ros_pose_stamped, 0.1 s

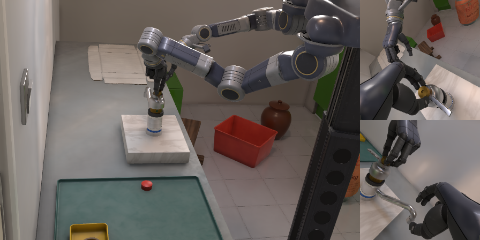R 548 -210 208, 27 21 -94, 74 58 34, 46, tips 15 16 124, 24 77 126, 6 78 126, -10 40 67, -22 40 59. L 536 -37 227, 0 0 -100, 10 99 0, 23, tips 17 -28 124, 24 -66 125, 6 -66 125, -10 -42 56, -22 -41 51. Base. Camera 375 1434 884, 4 -89 -46, -99 -11 11
right_pose: {position: {x: 0.5483, y: -0.2099, z: 0.2075}, orientation: {x: 0.434, y: 0.884, z: 0.156, w: 0.076}}
right_gripper: {position: 0.0459}
right_thumb: {thumb_x: 0.0153, thumb_y: 0.0164, thumb_z: 0.1244}
right_index: {index_x: 0.0236, index_y: 0.0770, index_z: 0.1256}
right_middle: {middle_x: 0.0062, middle_y: 0.0775, middle_z: 0.1255}
right_ring: {ring_x: -0.0097, ring_y: 0.0402, ring_z: 0.0665}
right_little: {little_x: -0.0217, little_y: 0.0396, little_z: 0.0594}
left_pose: {position: {x: 0.5360, y: -0.0372, z: 0.2274}, orientation: {x: 0.051, y: 0.999, z: 0.000, w: 0.002}}
left_gripper: {position: 0.0231}
left_thumb: {thumb_x: 0.0166, thumb_y: -0.0277, thumb_z: 0.1244}
left_index: {index_x: 0.0241, index_y: -0.0657, index_z: 0.1251}
left_middle: {middle_x: 0.0056, middle_y: -0.0659, middle_z: 0.1249}
left_ring: {ring_x: -0.0102, ring_y: -0.0415, ring_z: 0.0562}
left_little: {little_x: -0.0218, little_y: -0.0414, little_z: 0.0510}
base: {forward: 0.0000, left: 0.0000, turn_left: 0.000}

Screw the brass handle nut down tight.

right_pose: {position: {x: 0.5482, y: -0.2095, z: 0.2076}, orientation: {x: 0.433, y: 0.884, z: 0.156, w: 0.076}}
right_gripper: {position: 0.0460}
right_thumb: {thumb_x: 0.0153, thumb_y: 0.0162, thumb_z: 0.1244}
right_index: {index_x: 0.0241, index_y: 0.0768, index_z: 0.1256}
right_middle: {middle_x: 0.0062, middle_y: 0.0779, middle_z: 0.1259}
right_ring: {ring_x: -0.0098, ring_y: 0.0409, ring_z: 0.0660}
right_little: {little_x: -0.0215, little_y: 0.0396, little_z: 0.0595}
left_pose: {position: {x: 0.5347, y: -0.0383, z: 0.2267}, orientation: {x: -0.165, y: 0.986, z: 0.001, w: -0.002}}
left_gripper: {position: 0.0248}
left_thumb: {thumb_x: 0.0162, thumb_y: -0.0271, thumb_z: 0.1244}
left_index: {index_x: 0.0241, index_y: -0.0664, index_z: 0.1251}
left_middle: {middle_x: 0.0056, middle_y: -0.0665, middle_z: 0.1248}
left_ring: {ring_x: -0.0103, ring_y: -0.0414, ring_z: 0.0559}
left_little: {little_x: -0.0213, little_y: -0.0412, little_z: 0.0512}
base: {forward: 0.0000, left: -0.0001, turn_left: 0.000}
